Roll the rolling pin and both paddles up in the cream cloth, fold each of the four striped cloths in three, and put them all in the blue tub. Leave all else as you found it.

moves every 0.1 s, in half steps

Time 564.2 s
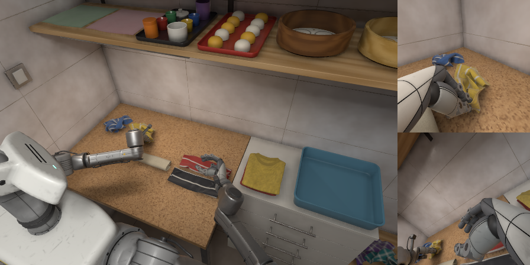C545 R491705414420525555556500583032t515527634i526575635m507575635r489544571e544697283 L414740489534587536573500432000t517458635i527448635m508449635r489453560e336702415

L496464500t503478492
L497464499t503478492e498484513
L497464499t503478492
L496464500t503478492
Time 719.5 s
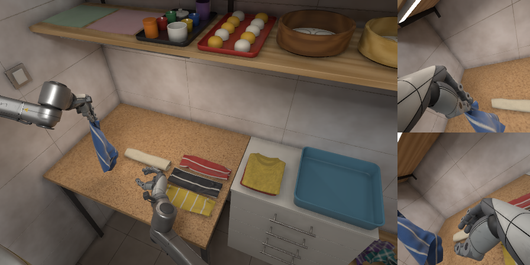C545 R431702397418527551552500585030t515528634i526573636m507573635r489543571e509702281 L384654436504600506518505402000t517456634i528448635m507441633r489453560e301584385

Lt502482493
Lt502482493
Lt502482493
Lt502482493
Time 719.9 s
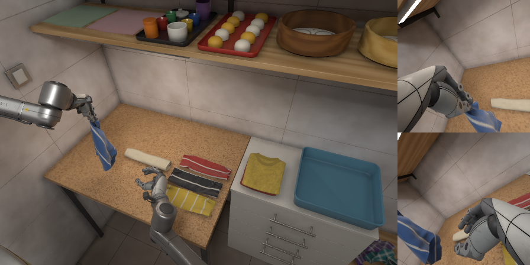C545 R431702398418527551552500585030t515528634i526573636m507573635r489543571e509702280 L385654436504600505517505402000t517456634i528448635m507441633r489453560e301584385

Lt502482493
Lt502482493
Lt502482493
Lt502482493
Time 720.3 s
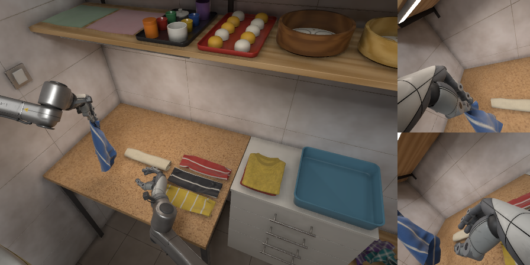C545 R431702398418527551552500585030t515528634i526573636m507573635r489543571e509702281 L385654436504600505517505402000t517456634i528448635m507441633r489453560e301584385

Lt502482493
Lt502482493
Lt502482493
Lt502482493
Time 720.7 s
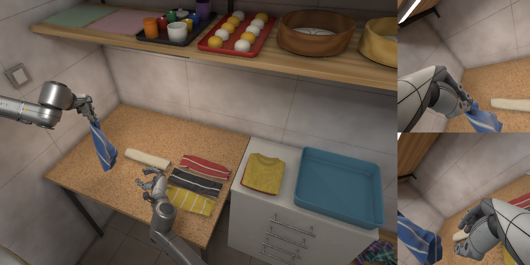C545 R431702398418527551552500585030t515528634i526573636m507573635r489543571e509702280 L385654436504600505517505402000t517456634i528448635m507441633r489453560e301584385

Lt502482493
Lt502482493
Lt502482493
Lt502482493
